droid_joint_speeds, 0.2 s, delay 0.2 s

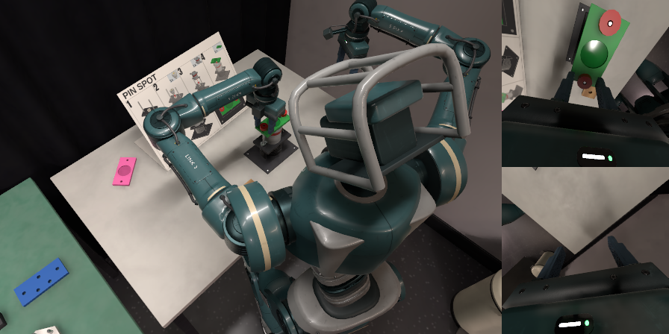R joints 115 47 -107 84 -73 94 -50, 513 -287 1027, 0 1 -100, 100 -9 0, 80. L joints 97 22 -87 101 -83 95 21, 418 38 973, 0 0 -100, -85 -52 0, 40. Torso joints 344. Base. Camera -224 316 1767, 53 -19 -83, -34 -94 0

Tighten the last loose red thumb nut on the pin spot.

[0.00, 0.00, 0.00, 0.00, 0.00, 0.00, 0.00, 0.27, 0.08, -0.03, -0.08, -0.02, 0.05, -0.03, 2.18, 0.63, -0.001, 0.000, 0.000, 0.00]
